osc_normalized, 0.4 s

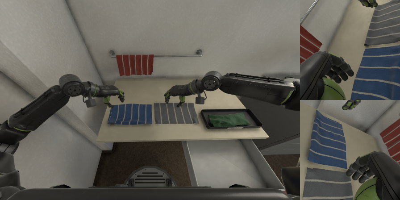R 455 -129 924, 3 7 -100, 43 90 8, 47, tips 15 16 124, 21 77 125, 4 78 126, -12 78 122, -28 80 109. L 449 181 935, 7 -6 -100, -65 76 -9, 45, tips 15 -17 124, 21 -77 125, 4 -77 125, -12 -78 122, -28 -80 109. Base. Head 0 49. Camera 100 1 1358, 66 0 -75, 0 -100 0

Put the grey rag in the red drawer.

[0.087, -0.138, -0.031, -0.019, 0.003, 0.164, 0.02, 0.000, 0.000, 0.000, 0.000, 0.000, 0.000, 0.000, 0.000, 0.000, 0.000, 0.000, 0.000, 0.000, 0.000, 0.000, -0.040, -0.421, -0.052, 0.012, 0.017, -0.287, 0.04, 0.000, 0.000, 0.000, 0.000, 0.000, 0.000, 0.000, 0.000, 0.000, 0.000, 0.000, 0.000, 0.000, 0.000, 0.000, 0.000, 0.000, 0.000, 0.000, 0.000]
